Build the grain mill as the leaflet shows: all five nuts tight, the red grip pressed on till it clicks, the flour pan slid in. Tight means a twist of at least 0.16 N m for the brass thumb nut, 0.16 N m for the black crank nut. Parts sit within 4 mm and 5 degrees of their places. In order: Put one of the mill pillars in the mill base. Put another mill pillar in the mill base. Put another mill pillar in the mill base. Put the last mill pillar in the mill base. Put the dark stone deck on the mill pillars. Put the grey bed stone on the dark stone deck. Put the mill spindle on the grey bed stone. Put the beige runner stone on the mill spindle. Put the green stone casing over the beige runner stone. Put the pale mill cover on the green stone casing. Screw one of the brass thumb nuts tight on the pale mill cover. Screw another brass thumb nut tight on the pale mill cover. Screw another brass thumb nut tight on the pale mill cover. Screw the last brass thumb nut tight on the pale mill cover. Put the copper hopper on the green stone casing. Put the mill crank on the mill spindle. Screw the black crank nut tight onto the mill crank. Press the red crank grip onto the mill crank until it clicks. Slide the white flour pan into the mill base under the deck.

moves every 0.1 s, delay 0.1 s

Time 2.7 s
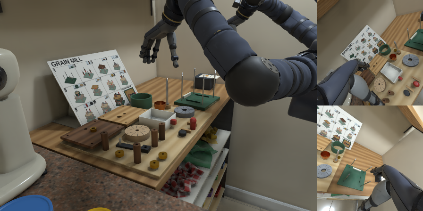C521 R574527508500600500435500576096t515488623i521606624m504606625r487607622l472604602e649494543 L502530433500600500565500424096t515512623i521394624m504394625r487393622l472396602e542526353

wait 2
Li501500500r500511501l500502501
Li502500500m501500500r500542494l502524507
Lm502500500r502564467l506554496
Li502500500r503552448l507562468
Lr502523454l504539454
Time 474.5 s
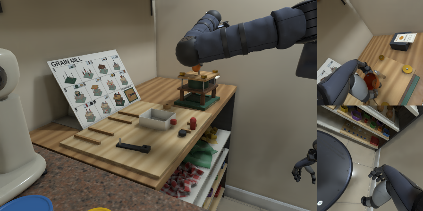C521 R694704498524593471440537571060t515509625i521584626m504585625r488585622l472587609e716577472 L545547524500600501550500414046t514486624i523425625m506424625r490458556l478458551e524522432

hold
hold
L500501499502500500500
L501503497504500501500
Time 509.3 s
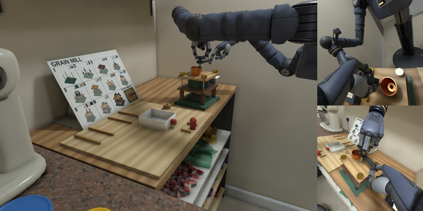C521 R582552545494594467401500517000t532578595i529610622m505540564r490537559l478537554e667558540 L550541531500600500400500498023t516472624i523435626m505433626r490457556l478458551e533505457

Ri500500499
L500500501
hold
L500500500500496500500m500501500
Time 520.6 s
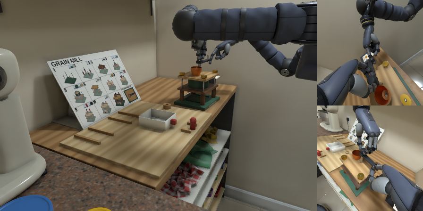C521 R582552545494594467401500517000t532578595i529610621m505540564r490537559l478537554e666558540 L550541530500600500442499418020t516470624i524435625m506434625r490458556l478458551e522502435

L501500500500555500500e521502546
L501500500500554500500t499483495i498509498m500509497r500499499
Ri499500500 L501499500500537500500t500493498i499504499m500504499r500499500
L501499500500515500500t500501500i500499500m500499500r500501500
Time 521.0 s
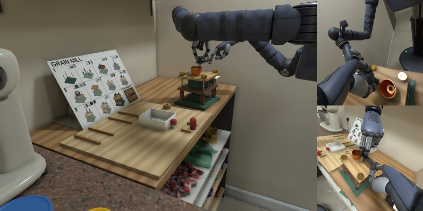C521 R582552545494594467401500517000t532578595i530610621m505540564r490537559l478537554e666558540 L550541530500600500401500484020t516470624i524435625m506434625r490458556l478458551e530504453

Lt500502500i500498500m500498500r500501500
Lt500502500i500498500
L500499499499500501500
L501500500499499501500
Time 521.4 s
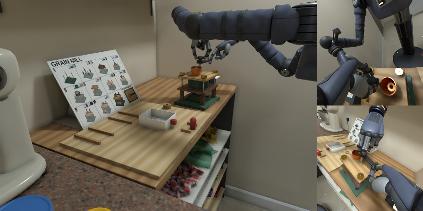C521 R582552545494594467401500517000t532578595i529610621m505540564r490537559l478537554e666558540 L550541530500600501400500497026t516473624i524433625m506431625r490458556l478458551e532504457

L501500501500481500500
L500500500500459500500e477503462
L498500498500448500500t500499500m500501500
L498499497501445500500i500501500e478492452
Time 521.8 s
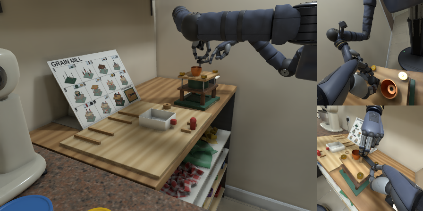C521 R582552546494594466401500517000t532578595i529610621m505540564r490537559l478537554e666558540 L550541531499600499405499469027t516474624i524432625m507431625r490458556l478458551e528504449

L500499499502448500500
L502499501501452499500
L502499501501455499500
L501499500501457500500
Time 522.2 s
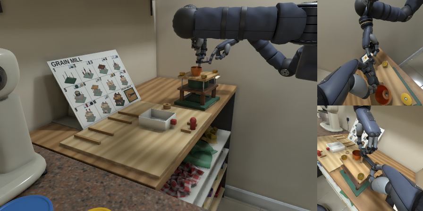C521 R582552545494594467401500517000t532578595i529610621m505540564r490537559l478537554e666558540 L550541530499600499454499411026t516473624i524433625m507432625r490458556l478458551e521500433

L500500499501457500500m500501499e500491498
L500500499500454500500e502506509
L501500501500450500500
L501500502500447500500
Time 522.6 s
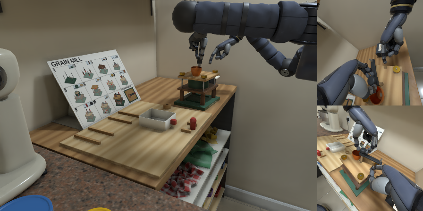C521 R582552545494594467401500517000t532578595i529610621m505540564r490537559l478537554e666558540 L550541530500600500518500402026t516473624i524433625m507432625r490458556l478458551e521497432

L501499501500445500500t499500500m499500500r500500502l500501502
L500499500500444500500t499496499i500501500m500501500r500501510l501503508
L500500500499445500500t500488497i499506499m500505499r500501507l501502506e525491545
L501500500499473501500t502480494i499510498m500510497r500500502l501500502e514485522
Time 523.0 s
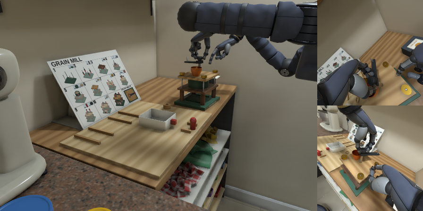C521 R582552545494594467401500517000t532578595i529610621m505540564r490537559l478537554e666558540 L550541530500600501583500445026t515473624i524433625m506431625r490459559l478460554e527496447

L500500500499517501500t502479493i498510497m499511496r500500497l501499498
L499500498499546500500i498510497m499512496r500500497
L499499496499555500500r500500497l500500498
L499499497500554500500l500500498
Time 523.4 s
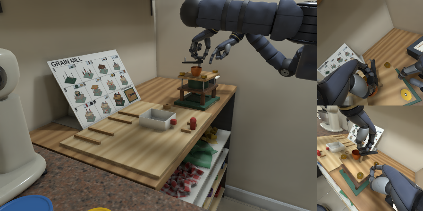C521 R582552546494594466401500517000t532578595i529610621m505540564r490537559l478537554e666558540 L550541531500600500585500447021t516470623i523436625m506432625r490459561l479460556e527493446

L501499500500551499500t501480494r500499497l500500498
L501499501500549499500
L500499501500547500500r500499498l500499498
L499499500500545500500
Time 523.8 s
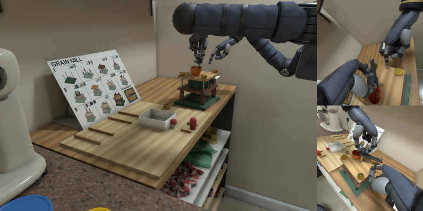C521 R582552545494594467401500517000t532578595i529610621m505540564r490537559l478537554e666558540 L550541530499600499513499401020t516470624i523436625m505433625r490459558l479460553e521498432

L499499499500544499500
L500499500500544499500r500499499l500499499e503509512
L501499501500546499500
L501499501500550500500e512506533
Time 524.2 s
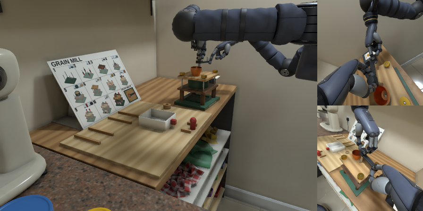C521 R582552545494594467401500517000t532578595i529610621m505540564r490537559l478537554e666558540 L550541530499600500449499414020t517470624i523436625m505433625r490458557l478459552e521503434

L501499500500554500500
Ri500499500 L500499500500556500500t499481493
L501500500500547500500
L502499500500526500500
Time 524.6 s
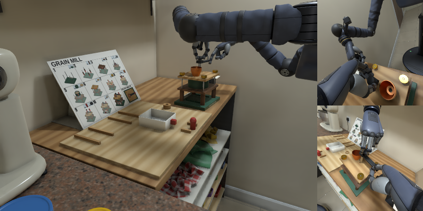C521 R582552545494594467401500517000t532578595i529610621m505540564r490537559l478537554e666558540 L550541530500600500403500475020t517470624i523436625m505433625r490457556l478458551e529505451

Le505494509
Ri500501500
hold
Lt499485495i500507498m501509497
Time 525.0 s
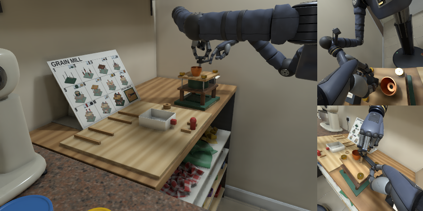C521 R582552545494594467401500517000t532578595i529609621m505540564r490537559l478537554e666558540 L550541530500600501400500498020t516470624i523436625m505433625r490457556l478458551e532504457

Lt499494499i500503500m500504499
Ri500501500 Lt500501500i500499500m500499500
Lt500502500i499498500m499498500
L499500499i499498500m500498500
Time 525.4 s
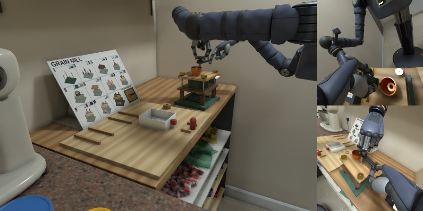C521 R582552545494594467401500517000t532578595i529610622m505540564r490537559l478537554e666558540 L550541530500600500400500497022t516471624i524435625m506433625r490457556l478458551e532504457

Ri500499500
L500500500499498500500
L500500500499479500500
L500500500500458500500e476501459
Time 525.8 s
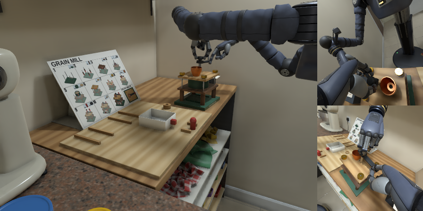C521 R582552545494594467401500517000t532578595i529609622m505540564r490537559l478537554e666558540 L550541530500600500400500496026t516473624i523433625m505430625r490457556l478458551e532504457

L499500498501447500500m500501500
L499499498501445500500
L500499499501448500500
L502499501501453499500
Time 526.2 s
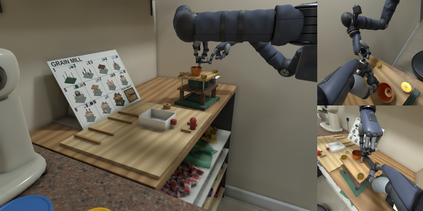C521 R582552545494594467401500517000t532578595i529609622m505540564r490537559l478537554e666559540 L549541530499600499427499432026t516473624i523433625m505431625r490457556l478458551e523503439

L502500501501456499500e495481482
L501500500501457500500e498484491
L500500499501457500500m500502499e500499500
L500500499501455500500
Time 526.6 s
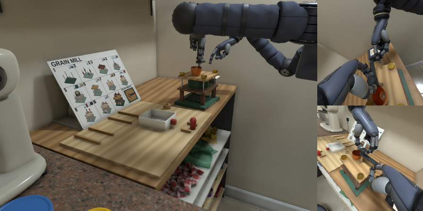C521 R582552545494594466401500517000t532578595i529609622m505540564r490537559l478537554e666558540 L550541530500600499478499403026t516473624i523433625m505431626r490457556l478458551e521497431

L500500501500453500500
L501499501500450500500i500500499
L501500501500447500500
L500500501500445500500t499496499i501503499m501502499r500502509l501503508
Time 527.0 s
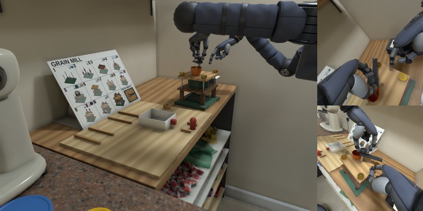C521 R582552545494594467401500517000t532578595i529609622m505540564r490537559l478537554e666558540 L550541530500600500553500415026t516473624i523433625m505432625r490457556l478458551e523496438

L500500500499444500500t500488497i500507499m501506498r500502507l501503506e524491544
L501499499499469500500t501480494i499511498m500509497r500501503l501501503e516484525
L501499500499513501500t502479494m500510497r500500497l501499498
L499499498499544501500i499510497
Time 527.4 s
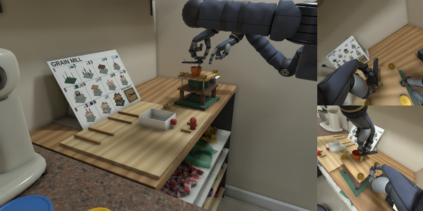C521 R582552545494594466401500517000t532578595i529609622m505540564r490537559l478537554e666558540 L550541531500600501594500467022t515471623i523434625m506433624r490459563l479461557e531492453

L498499497499554500500m500510497r500500497l500500498
L499499498500554500500t502481494i499511497m499511496r500499497l500500498
L500499500500552500500l500500498
L501499501500549500500
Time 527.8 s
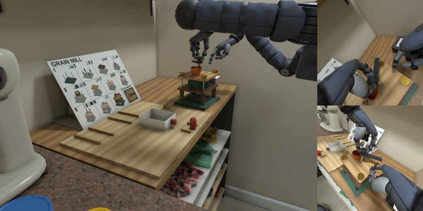C521 R582552545494594467401500517000t532578595i529609622m505540564r490537559l478537554e666558540 L550541530500600500550500413021t515470624i524435625m506433625r490459559l479460554e523495438

L501499501500547499500t503480493i498510497m500510496r499499498l500499498
L500499500500546499500
L498499499501545499500
L499499500501544499500e503510512
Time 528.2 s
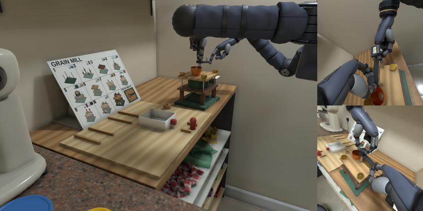C521 R582552545494594467401500517000t532578595i529609622m505540564r490537559l478537554e666558540 L550541530499600499482499402021t516470624i524435625m506434625r490458556l478459551e521500432

Re500500500 L500499501500545499500e507506521
Ri500501500 L501499501500550500500
L501500501500554500500
L501500500500556500500e524500549
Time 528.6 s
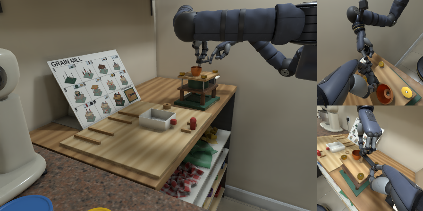C521 R582552545494594467401500517000t532578595i529609622m505540564r490537559l478537554e666558540 L550541530500600499430499429021t517470624i523435625m506434625r490458556l478459551e523504440

L501499500500549500500t501487496i499507498m500506497r500499500
Ri500501499 L501499500500528500500t500497500i500502500m500502500r500499500
Lt500501500i500499500m500499500r500501500
Lt500502500i500498500m500498500r500501500
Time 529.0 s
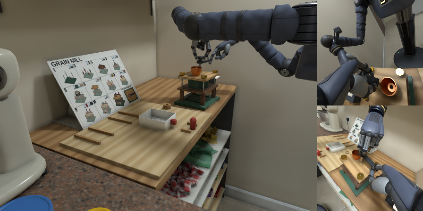C521 R582552545494594467401500517000t532578595i529610622m505540564r490537559l478537554e666558540 L550541531500600500400500497022t518471624i523434625m506433625r490457556l478459551e532504457

Ri499500500
Ri500499500
L500500501500494500500
L500500500500473501500e483500474
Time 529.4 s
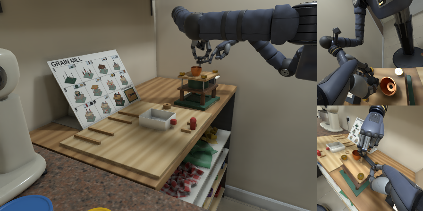C521 R582552545494594467401500517000t532578595i529611621m505540564r490537559l478537554e666558540 L550541530500600500400500497026t518473624i524433625m506431625r490458556l478459551e532504457

L499500499500453501500
L499499497501445499500m500501500
L500499498501446499500t499501500r500501502l500501501
L501500499501450499500e487487465
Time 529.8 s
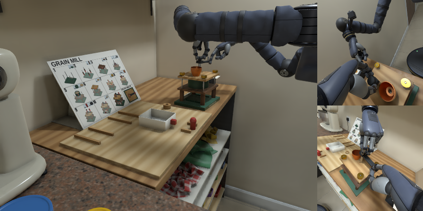C521 R582552545494594466401500517000t532578595i529610621m505540564r490537559l478537554e666559540 L550541530499600500418499443026t518473624i523432625m506431625r490458556l478459551e524504442

L502500501501454500500l500500501
L502500501501456500500r500500501l501500501
L501500500501457500500l501500501e499489494
L500499500501457499500e501500503
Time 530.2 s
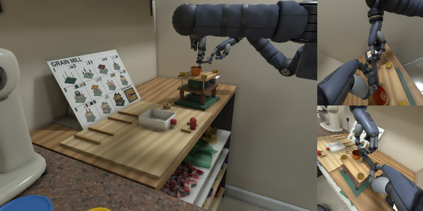C521 R582552545494594466401500517000t532578595i529610621m505540564r490537559l478537554e667558540 L550541530499600499475499403027t517474624i524432625m506432625r490459558l478460552e521498431

L500500500500455499500l500500501
L500500501500452500500
L500500501500449500500
L501499501500446500500t498499500i500502500m500502500r500501508l501501506
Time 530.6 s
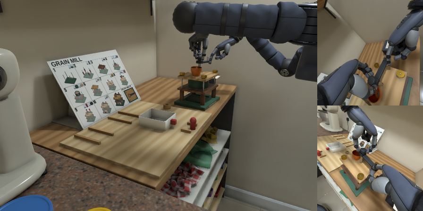C521 R582552545494594467401500517000t532578595i529610621m505540564r490537559l478537554e666558540 L550541530500600500541500409027t517474624i524432625m506432625r490459559l478460553e522496436

L500499500499445500500t498497500i500504500m500500501
L500500500499447501500i500504500m500499500r500500506e525491544
L500501500499481501500t501495499i500502499m500502499e510486515
L501500499499525501500t502487496i499505498m500507497r500499498l500500498
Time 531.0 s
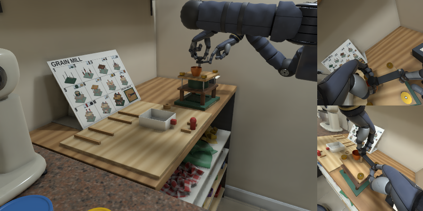C521 R582552545494594467401500517000t532578595i529610621m505540564r490537559l478537554e666558540 L550541531500600501594500465025t515473624i524434625m506432626r490460566l479461559e530494453

L499500497499549500500t503480493i499509497m500511496r500500497
L498499497499555500500t502480494l501500497
Ri499499501 L499499498499553500500i498510497m500510496r500500497l501499497
L501499500500551500500r500500497
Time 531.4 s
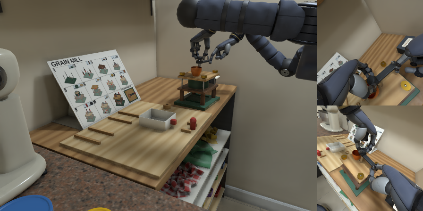C521 R582552545494594467401500517000t532578595i529610621m505540564r490537559l478537554e666558540 L550541530499600500561500421021t517470623i524435625m506434625r490460563l479461557e524494441

L501499501500548499500t500482494l500500498
Ri500501500 L500498500500545499500r500500497l500500498
L499499500500544499500
Ri500502499 L499499500501544499500r500499497l500499498
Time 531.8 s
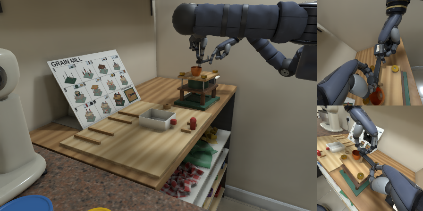C521 R582552545494594467401500517000t532578595i528608622m505540564r490537559l478537554e666558540 L550541530499600499494499400021t517470623i523435625m507434625r490460560l479460554e521499431

L500499500501544499500e503508513
L501499501500546500500
L501499501500551500500t499482494i499510497r499499498l500499499
Ri501501500 L501500500500554500500e518503543
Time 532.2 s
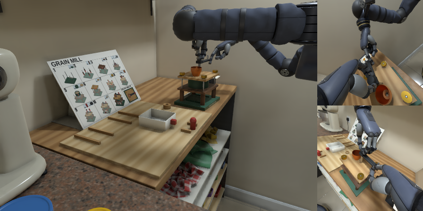C521 R582552545494594467401500517000t532578595i528610621m505540564r490537559l478537554e666558540 L549541530499600500441500419021t517470623i523435625m507434625r490459558l479459552e522503437

L500499500500555500500
L501498500500545500500r500498499
L502499500500524500500
hold
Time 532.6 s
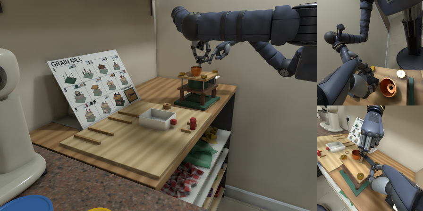C521 R582552545494594467401500517000t532578595i529611621m505540564r490537559l478537554e666559540 L550541531501600501400501491021t516470623i523435625m507434625r490458556l478458551e531504455

L499499498499501501500
Ri499500500
Lt500484495i499508498m499510497l500500499
Lt500491498i500505499m499506498
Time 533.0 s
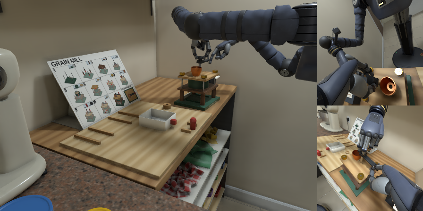C521 R582552545494594467401500517000t532578595i529611621m505540564r490537559l478537554e666559540 L550541530500600500400500498021t516470623i523435625m507433625r490457556l478458551e533504457

Ri500499500 Lt500497499i500502499m500502499l500499500
Lt500501500i500499500m501499500l500500501
Lt500501500i499498500m501498500
L500499500500497500500
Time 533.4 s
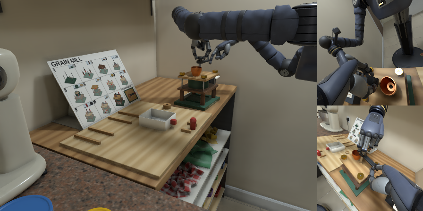C521 R582552545494594467401500517000t532578595i529610621m505540564r490537559l478537554e666559540 L550541530500600500400500498022t516471624i524435625m506433625r490457556l478458551e533504457

L500500500500479500500
L500500500500458500500e476501459
L499500498501447500500
L499499498501445500500
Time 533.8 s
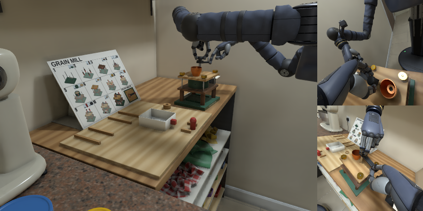C521 R582552545494594466401500517000t532578595i529609621m505540564r490537559l478537554e666559540 L550542531499600499406499467026t516473624i523433625m507431625r490457556l478458551e528504449

L501499499501448499500i500501500
L502499500501453499500
L501499501501456500500t500499499m500501499e495479481
L500500501501457500500
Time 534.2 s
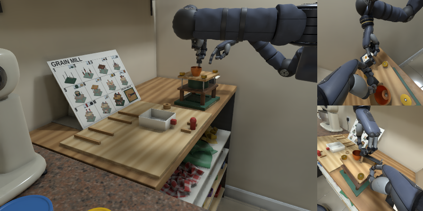C521 R582552545494594467401500517000t532578595i529609621m505540564r490537559l478537554e666559540 L550541530500600499455499411026t516473624i523433625m507431625r490457556l478458551e521500433

L500500499501457500500m499502499e500493499
L501500499500454500500e503509512
L500500501500450500500t500498500
L500500502500446500500
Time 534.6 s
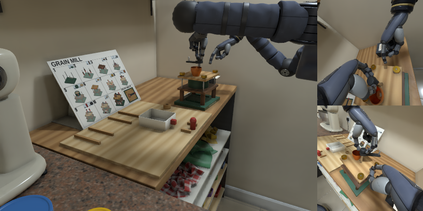C521 R582552545494594467401500517000t532578595i529609621m505540564r490537559l478537554e666558540 L550541530500600500519500402026t516473623i523434625m506431625r490457556l478458551e521497433

L500499501500445500500t500502501i501499500m500500501r500502505l501502504
L500499500500444500500t500496500i500502500m500502500r500503509l501503507
L501500499499445500500t501488497i500506499m500506498r500502506l501502504e524490543
L501500499499477501500t502480494i499510498m500510497r500500499l501499500e512486519
